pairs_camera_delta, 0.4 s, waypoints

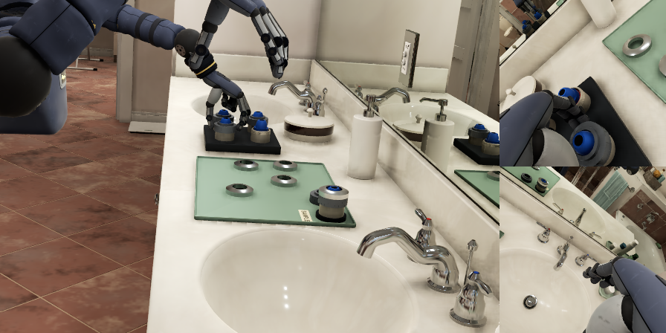R -19 -147 1026, -8 95 29, 100 8 2, 96, tips 15 -12 123, 21 106 124, 4 106 125, -13 107 122, -28 104 102. L -61 -109 1819, -8 95 29, -100 -6 -7, 55, tips 18 -11 125, 24 -80 125, 7 -80 126, -10 -43 56, -22 -41 51. Base. Camera 497, 8 -95 -29

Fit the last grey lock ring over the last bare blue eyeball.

R: position x=+0 y=+0 z=+0 | L: position x=+1 y=-2 z=+0 rotation rx=+0.0 ry=+0.9 rz=+0.2 grip=+10 thumb thumb_x=-2 thumb_y=+4 thumb_z=+0 index index_x=+0 index_y=-6 index_z=+0 middle middle_x=+0 middle_y=-6 middle_z=+0 ring ring_x=+0 ring_y=+2 ring_z=+6 little little_x=+0 little_y=+2 little_z=+5 | base forward=+0 left=+0 turn_left=+0.0
